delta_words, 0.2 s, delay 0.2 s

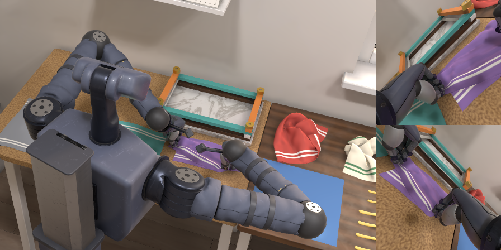R 232 1349 1234, 2 100 5, 11 -5 99, 0, tips 14 44 122, 22 47 125, 4 49 125, -13 47 122, -28 49 109. L 64 1350 1334, 1 100 4, -46 4 -89, 0, tips 15 -33 123, 20 -46 124, 3 -45 124, -12 -47 122, -28 -49 109. Base. Camera 2144, 5 69 72, 100 -8 0

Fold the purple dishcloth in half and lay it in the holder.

R up 2 away 1 tipaway 0t504521490i497485493m501490495l500500500 L up 2 tipaway 0t503475490i499514494m501506497r500500500l500500500 B500500500
